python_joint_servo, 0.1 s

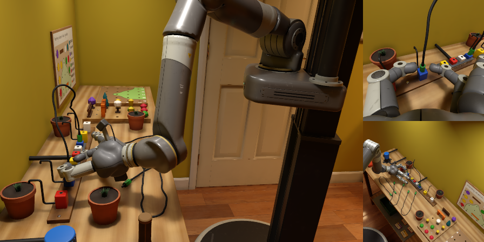R joints -47 68 13 96 87 -88 94, 598 429 80, 95 -7 -31, -7 -100 0, 27, tips 0 -26 158, 30 124 157, 0 24 160, -30 124 157. Torso joints 828. Camera 190 1060 481, 17 -92 -35, -98 -20 6
arm.servo_j([-0.829, 1.187, 0.232, 1.676, 1.517, -1.536, 1.648])
arm.gripper.move(0.027)
arm.move_thumb(0.000, -0.026, 0.158)
arm.move_index(0.030, 0.124, 0.157)
arm.move_middle(0.000, 0.024, 0.160)
arm.move_ring(-0.030, 0.124, 0.157)
torso.move(0.828)

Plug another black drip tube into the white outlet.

arm.servo_j([-0.848, 1.146, 0.238, 1.729, 1.551, -1.558, 1.668])
arm.move_index(0.030, 0.125, 0.157)
arm.move_middle(0.000, 0.023, 0.160)
